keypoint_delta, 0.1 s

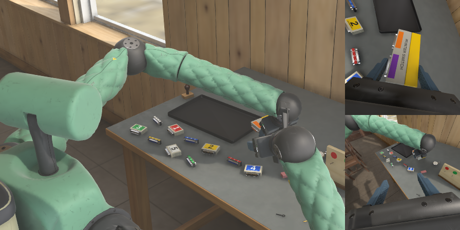R 187 779 1245, -16 47 87, 98 -5 21, 74. L 266 986 1635, -9 77 63, 93 -16 33, 74. Camera 1080, -3 48 88, 100 7 0

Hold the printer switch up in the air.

R515503509521496506476514489 L477485482528496486542503518
